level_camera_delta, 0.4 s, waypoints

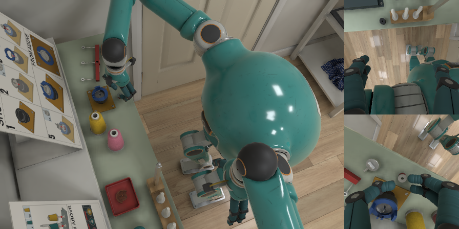R -101 959 565, 1 100 0, 79 -1 -61, 24, tips 0 -20 129, 12 19 130, -12 23 131. L 205 756 174, 0 100 0, -26 0 97, 126, tips 0 75 145, 12 -74 147, -12 -74 147. Base. Camera 989, 8 89 45, 100 -9 0

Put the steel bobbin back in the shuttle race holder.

R499512499500500500493t500505498i500496499m500493498 L500500500 B500500500
